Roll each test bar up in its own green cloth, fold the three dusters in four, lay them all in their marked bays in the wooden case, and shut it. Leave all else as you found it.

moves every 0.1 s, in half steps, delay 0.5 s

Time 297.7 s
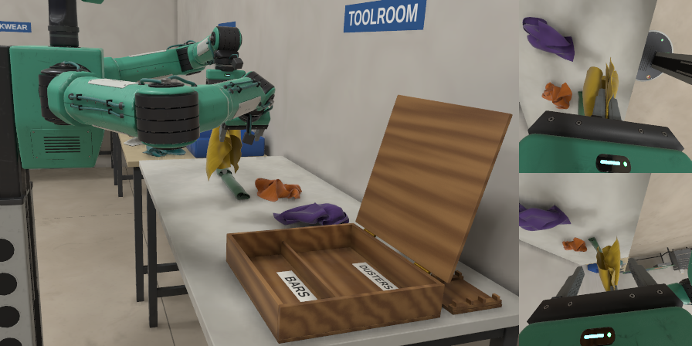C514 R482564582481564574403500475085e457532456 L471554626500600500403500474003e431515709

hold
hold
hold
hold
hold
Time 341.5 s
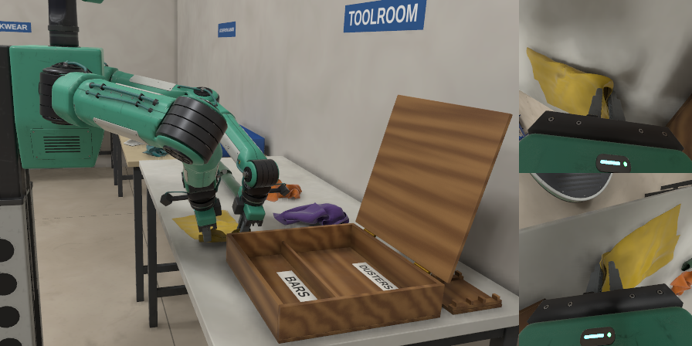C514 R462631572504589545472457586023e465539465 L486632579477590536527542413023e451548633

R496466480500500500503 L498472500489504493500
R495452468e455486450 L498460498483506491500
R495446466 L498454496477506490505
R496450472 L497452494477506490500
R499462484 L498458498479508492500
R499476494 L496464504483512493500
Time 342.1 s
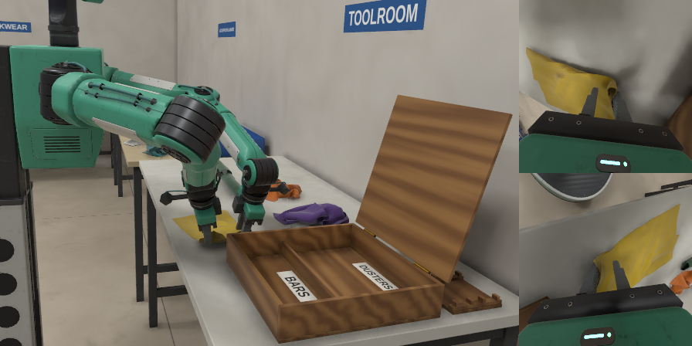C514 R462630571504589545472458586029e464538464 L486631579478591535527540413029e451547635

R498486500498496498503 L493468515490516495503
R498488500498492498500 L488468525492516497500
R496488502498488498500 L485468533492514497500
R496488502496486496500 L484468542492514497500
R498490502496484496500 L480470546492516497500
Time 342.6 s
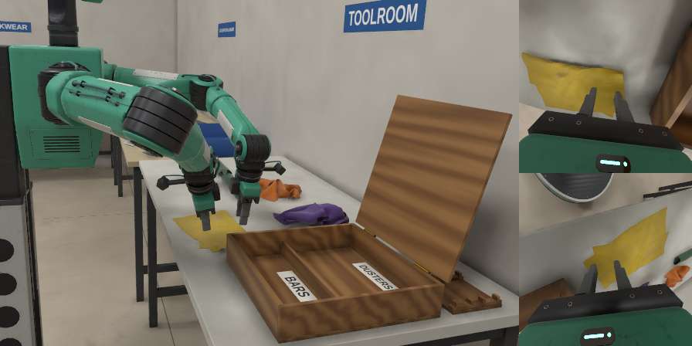C514 R462618563504589545472457586032e454533453 L486620578488597519524521405034e453538648

R498490502496480496500 L478474550492516497500
R498490502495478494500 L480476550492514497504
R498490502493476495500 L480480550492514497500
R498492502493474495503 L478484546490516497500
R498492502493472493500e518480518 L480488542490518497500
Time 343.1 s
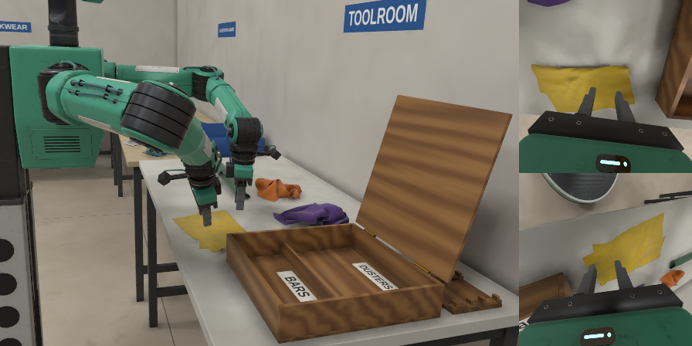C514 R462615563502590544465460584035e454531453 L484612585494599511512512401037e452532662

R498492502493470493500e518482520 L479492538492520497500
R498492502493470493500 L477498534496522498500
R498492502491468493500 L473500533500524500500
R498492502491466493500 L471498531502528500500
R498494502491466493500 L466500529500530500500
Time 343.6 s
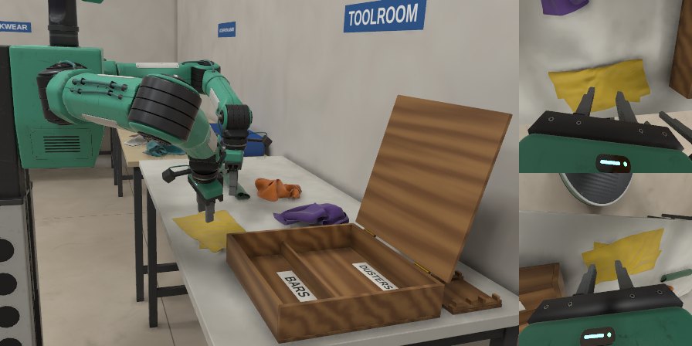C514 R462613563497592539446465577038e456529455 L479606598499600503497503400041e448529681

R500494502491466493500 L462502529500532500500e485494529
R500494502491466493500 L460502528500534500500e484492527
R498494502491464491500 L458502526500536500500
R498494500493464491500 L456504526500536500500
R500494500493466493500e516482527 L456502526500534500500
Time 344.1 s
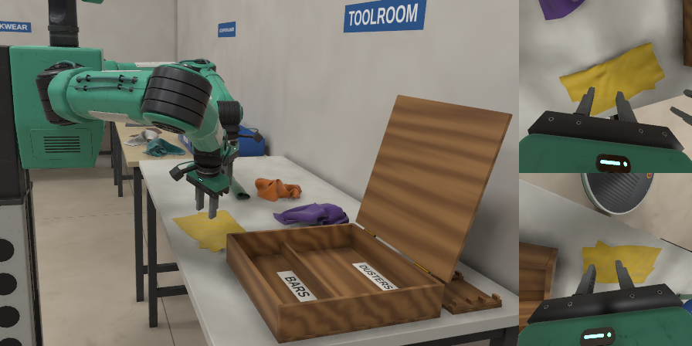C514 R462611563493595532424474559038e460525460 L473605607500600500476500403041e443528693

R500496502491466493500 L456502522500534500500
R500494502491466491500 L458502522500532500500
R500496502491466493503 L460502520500532500500
R500496502491466493500 L461502518502530500500
R502496502491468493500 L465502515502528500500
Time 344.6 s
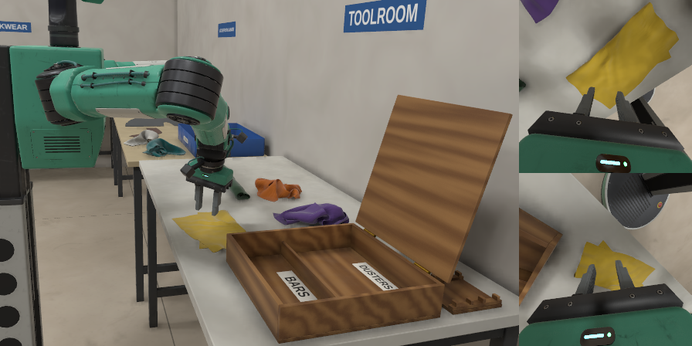C514 R463610563491597522407484532038e464522465 L463606614500600499446500416041e438527701

R502494500493470493500 L469502515500524502500
R500496502493472493500 L473500514500520502500
R500496502493472493500 L477500510500516500500
R500496500493474495500 L483500508500510500500
R500496500495476494500e508486519 L490500505500506500500
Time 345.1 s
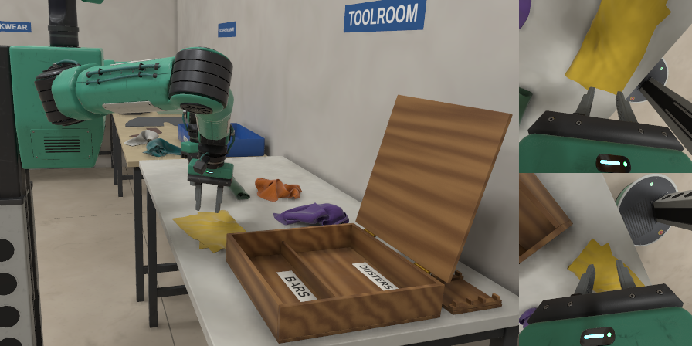C514 R463609564492599512400492502041e469518471 L452607619500600500423500436041e434527707

R500496500495480494500
R500496502496482496500
R500496502496484496500
R500496502496486496500
R498498500498490498500 L498498500
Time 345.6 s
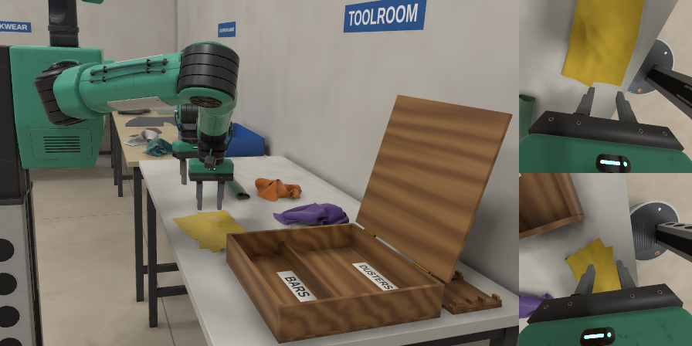C514 R464608564496600505403497476041e472516476 L446608622500600500413500450041e432527710

hold
hold
hold
R506520499500496500500 L492522501
R514544499500492500500e508542501 L486546501e506524497
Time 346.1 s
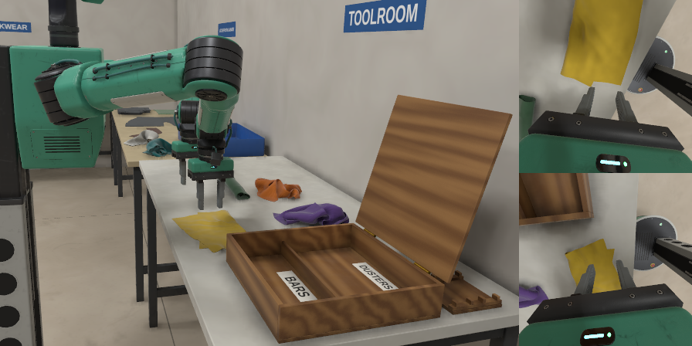C514 R465608564499600500408499460041e473513480 L446608622500600500413500451041e432527710

R520564496500488500500e510560499 L482564502
R526572494500484498500 L482572500
R525574492500484498500 L478576500500502500500
R524572494500484498500e507554505 L478574500
R520560496500488500500e504558500 L482560500
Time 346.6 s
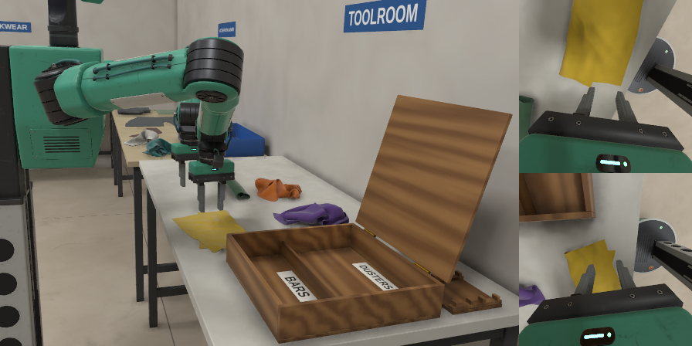C514 R466611564499600500410499456041e473514480 L445611622500600500413500451041e432528710

R514546497500490500500 L486544501
R506524497 L492524501
hold
hold
R498496500
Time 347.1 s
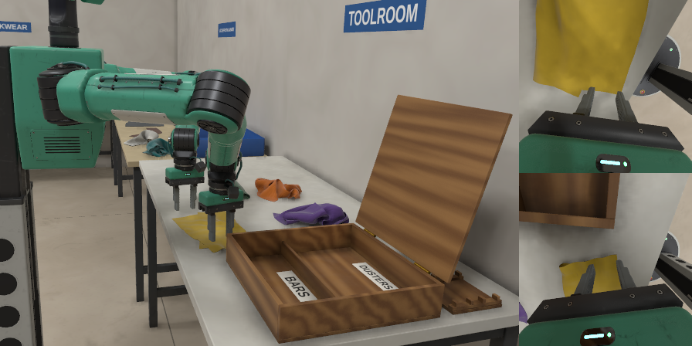C514 R473630562500600500417500444041e476528481 L440631622499600500412500452041e433540708

hold
hold
hold
R500498500
hold
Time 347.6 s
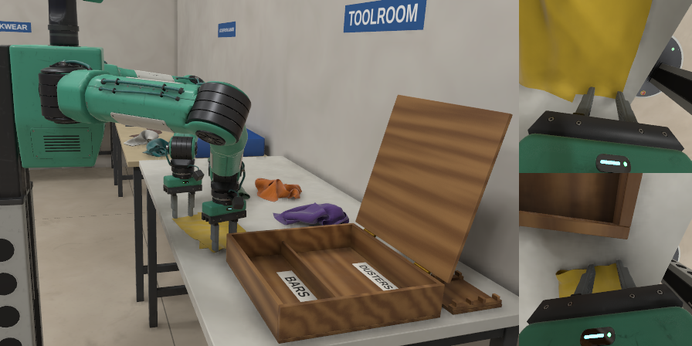C514 R474635562499600500419500442041e476533481 L439635622500600500412500452041e433544708

hold
hold
R498506500 L498508500
R498514500 L498514500
L498510500
R498506500
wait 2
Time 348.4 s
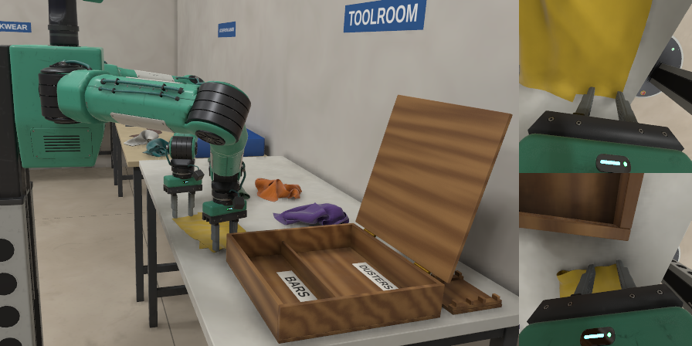C514 R475635561500600500419500442041e476533481 L439635622500600500412500452041e433544708

R498506500500500500497 L498506500500500500497
hold
hold
hold
R498506500500500498494 L498506502498500500494
hold
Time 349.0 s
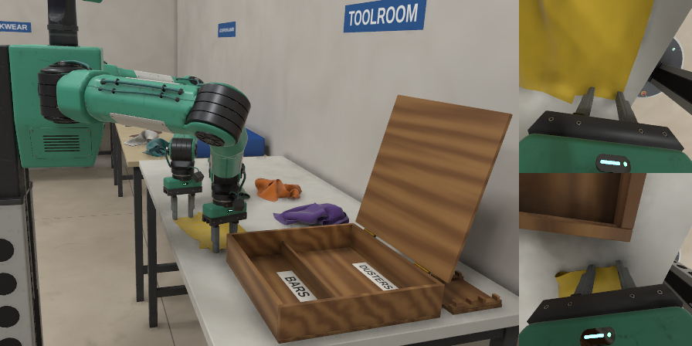C514 R475636562499600500419500442041e476534481 L439637622500600500412500452041e433545707

L498506502500500500500
hold
R500506500500500500495 L498506502500500500496
R500506502 L500506502
R502506502500500500495 L500506504500500500494
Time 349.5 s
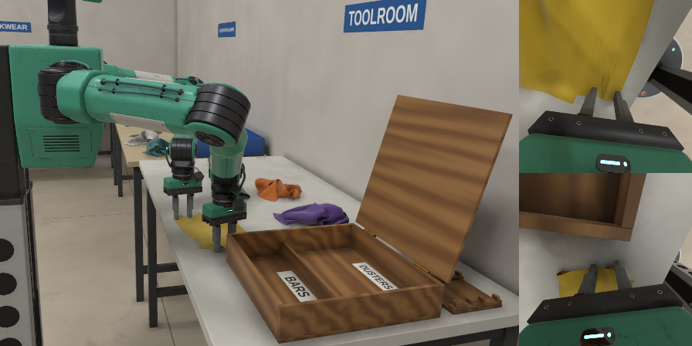C514 R475636562500600500419500442032e476534481 L439637622500600500412500452032e433545708

R504506504 L502506504
R504506504500500500496 L503506506500500500496
R504506504 L505506506
R504506504500500498495 L505506506500500500495
R504506504 L507506505
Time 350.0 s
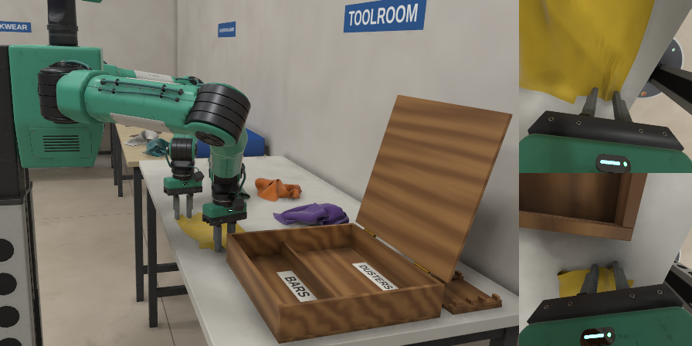C514 R475636562500600500419500441023e476534481 L439637622500600500412500452023e433545708

R504506504498502500496 L507506505500500500496
R504506504 L507504505
R504506504500500500497 L504504504500500500497
R504506502 L504506504
R504506502
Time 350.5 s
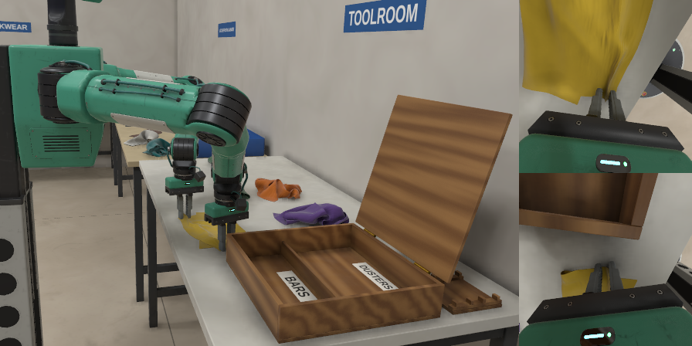C514 R476636563500600501419500441014e477534482 L440637623500600499412500452013e432545708

L502504504
hold
hold
hold
R500494502500504498500 L504492504500502500500
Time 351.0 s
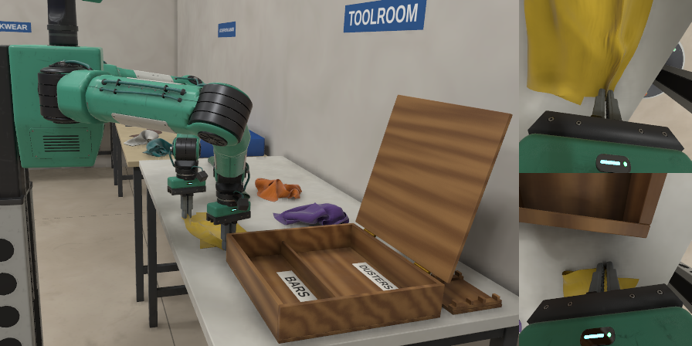C514 R477636564499600500419500442006e477534483 L442637624500600499412500452004e432544709

R502480504500506498500 L509476505
R503470506500508500495 L513462507500504500495
R502464504500510500500 L515456509500506500500
R504464504500512500500 L523456512500508500500e498462504
R506466503500514500500 L533456515502510500500
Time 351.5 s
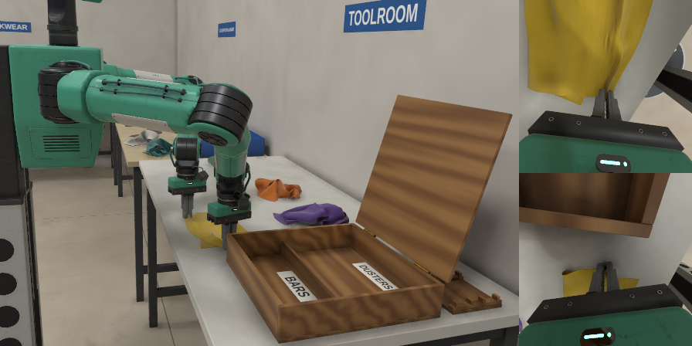C514 R478636564499600500419500442005e477534483 L442636624500600499412500452003e432544709

R510468503500514500500e500478502 L546456520500512500500
R512468505498514500500e502478504 L554458523500512500500
R512470505498514500500 L556464523500514500500
R512474505500514500500 L556470521500514500500
R514476505500516500500 L556476517500514498500
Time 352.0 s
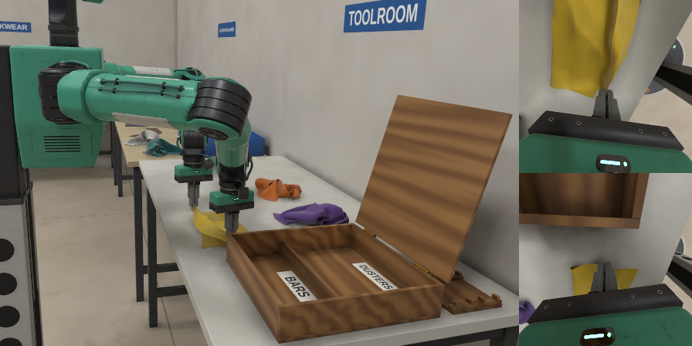C514 R479628565500600501414500450002e476531482 L448626627500600500410500457002e431537711

R514478505500516500500 L556482515500514498500
R516480505500516500500 L556488515500514500500
R519482506500516500500 L558488515500514500500
R517484507500516500500 L553488513500512498500e509494489
R514486505500516500500 L547490512500512498500
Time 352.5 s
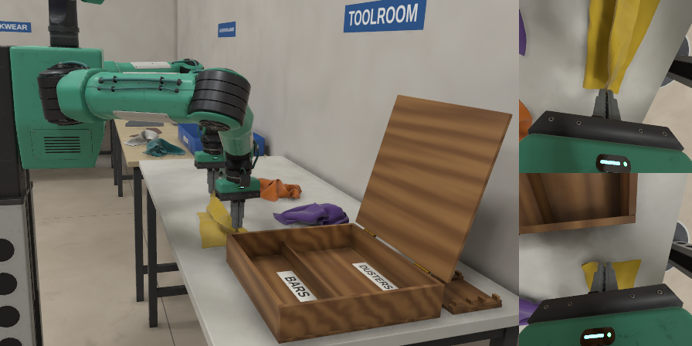C514 R483621566500600500408500462002e476527481 L463617632499600500405499468002e430529713

R512488503500512498500 L539494511500510498500
R508492503500510498500 L529496507500508500500
R504494502 L516496505
hold
R498498500
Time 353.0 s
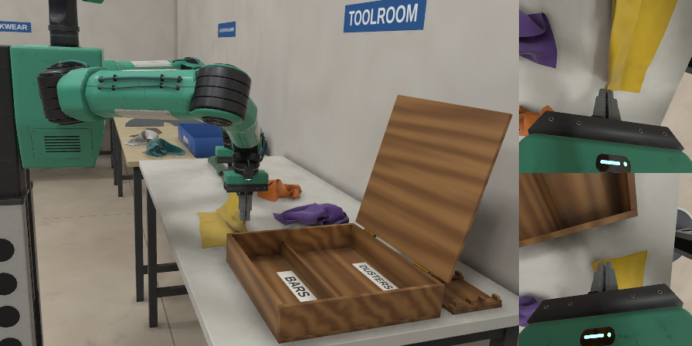C514 R488616568499600500403499476002e476525482 L478614636500600500402500480002e431528711

hold
hold
hold
hold
hold
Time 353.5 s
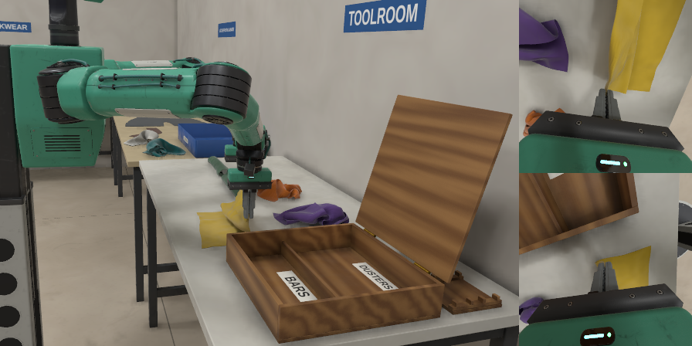C514 R490615568500600500402500482002e476524483 L484613637499600500401499485002e432528709

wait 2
L498496500
R500496502 L502492502500502500500
R502492502500502500500 L506486501
R502488502 L510480501500504500500
R502488502500504500500 L514476501
R502488502 L514474501
R504488502500502500500 L512476501500502498500
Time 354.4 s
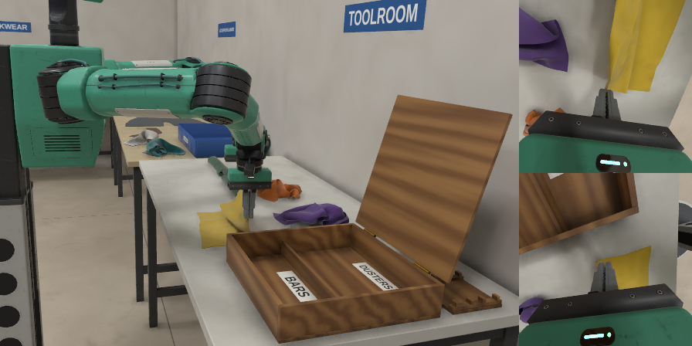C514 R490615568500600500402500482002e477524483 L484613637499600500401499485002e432528709

R502490502500502500500 L510480501500504498500
R500492502 L508484501
R498494500500502500500
R498498500
hold
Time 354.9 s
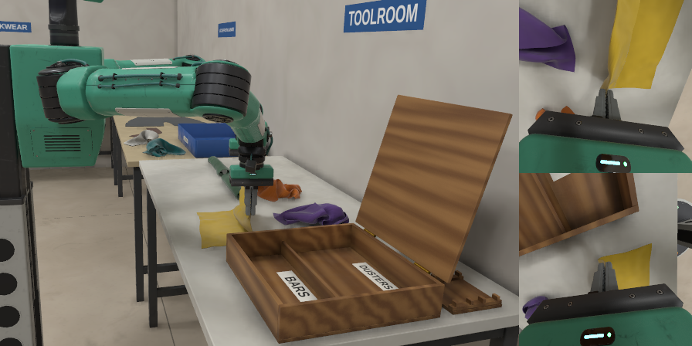C514 R492613568500600500401500484002e476523483 L488607637499600500401499487002e433526709

hold
R498498500
hold
hold
R488502499 L484506499
